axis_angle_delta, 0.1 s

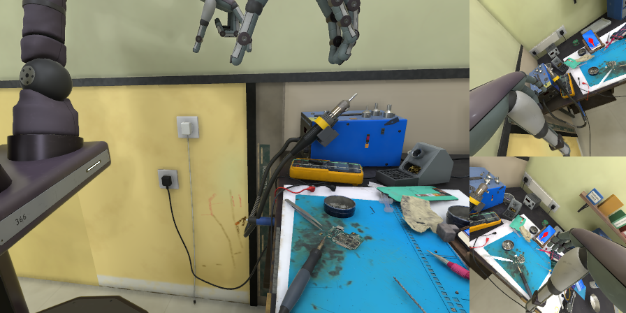R 627 -172 486, 0 0 -100, 100 0 0, 114, tips 15 -24 137, 21 109 141, 4 109 141, -13 110 136, -28 111 118. L 530 192 518, 0 0 -100, -100 0 0, 82, tips 15 25 137, 15 -109 141, 7 -35 80, -9 -32 71, -22 -31 66. Camera 555 -568 477, 0 95 -32, 100 -1 -3

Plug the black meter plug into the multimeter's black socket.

right rotation: 0.34 -0.89 -0.30 0.1; gripper: 11.2; index: -0.2 0.0 0.0; middle: 0.0 -2.4 -0.2; ring: 0.0 -1.2 0.1; little: 0.0 -0.3 0.2
left position: 0.0 0.0 0.0; gripper: 8.2; thumb: 0.0 0.0 0.0; index: 0.0 0.0 0.0; middle: 0.0 0.0 0.0; ring: 0.0 0.0 -0.1; little: 0.0 -0.1 -0.3
